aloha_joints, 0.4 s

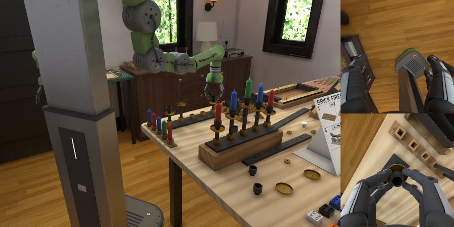R joints 20 9 55 33 139 120 -156, 550 -370 115, 0 0 -100, 8 -100 0, 22, tips 18 -19 147, 18 19 146, -18 19 147, -18 -19 146. L joints 80 -46 66 90 55 -142 110, 129 464 128, 0 0 -100, 70 -71 0, 126, tips 18 74 147, 18 -74 147, -18 -74 147, -18 74 147. Torso joints 745. Base. Camera -778 -719 599, 83 39 -40, 42 -91 -2
[1.395, -0.802, 1.156, 1.563, 0.966, -2.477, 1.918, 1.00, 0.018, 0.074, 0.147, 0.018, -0.074, 0.147, -0.018, -0.074, 0.147, -0.018, 0.074, 0.147, 0.353, 0.151, 0.969, 0.578, 2.430, 2.096, -2.722, 0.17, 0.018, -0.019, 0.147, 0.018, 0.019, 0.146, -0.018, 0.019, 0.147, -0.018, -0.019, 0.146, 0.745, 0.000, 0.000, 0.000]

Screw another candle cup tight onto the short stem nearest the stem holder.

[1.395, -0.802, 1.156, 1.564, 0.966, -2.477, 1.918, 1.00, 0.018, 0.074, 0.147, 0.018, -0.074, 0.147, -0.018, -0.074, 0.147, -0.018, 0.074, 0.147, 0.350, 0.161, 0.961, 0.573, 2.426, 2.097, -2.713, 0.13, 0.018, -0.015, 0.147, 0.018, 0.016, 0.146, -0.018, 0.015, 0.147, -0.018, -0.015, 0.146, 0.745, 0.000, 0.000, 0.000]
